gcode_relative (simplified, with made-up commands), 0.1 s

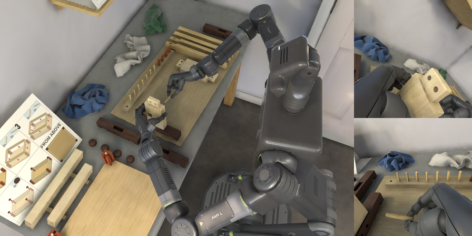R 464 -226 86, 28 63 -73, 91 -41 -1, 0, tips 16 38 124, 17 55 126, 6 45 63, -10 43 56, -22 42 51. L 492 -77 160, -25 -93 -28, -97 26 0, 83, tips 15 2 124, 21 -96 125, 4 -96 125, -12 -97 122, -28 -97 106. Base. Camera 183 617 1223, 16 -53 -83, -97 -25 -3

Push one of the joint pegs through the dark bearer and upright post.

T2 G91 G1 X0.0 Y0.0 Z0.0 A0.0 B0.0 C0.0 S75.1
T2 M100 (thumb) 0.1 -3.8 0.2
T2 M100 (index) 0.0 2.8 0.0
T2 M100 (middle) 0.0 2.6 0.0
T2 M100 (ring) 0.0 2.6 0.0
T2 M100 (little) 0.2 3.6 1.3
